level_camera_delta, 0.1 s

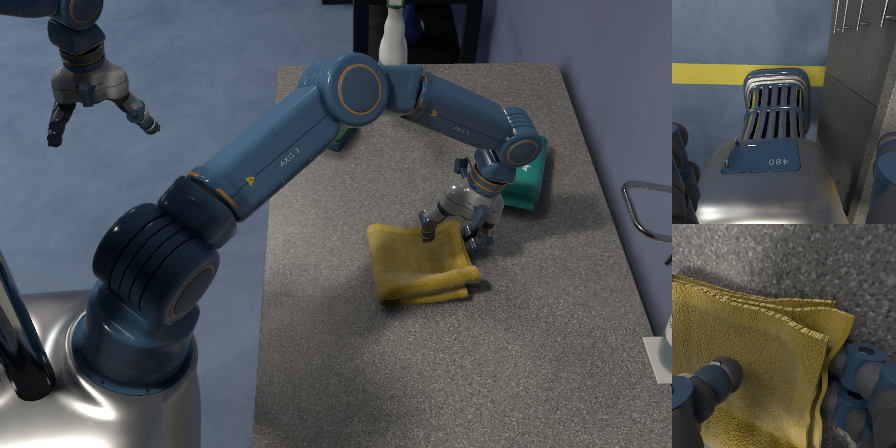R 185 995 961, -37 93 -5, 92 37 14, 51, tips 0 -38 116, 15 35 118, -16 36 117. L -364 776 986, 0 100 0, 100 0 10, 115, tips 0 72 116, 15 -71 117, -15 -71 117. Camera 1036, -1 71 71, 100 1 0

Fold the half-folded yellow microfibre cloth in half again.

R500499500500500500503t500499500i500502500m500502500 L500500500
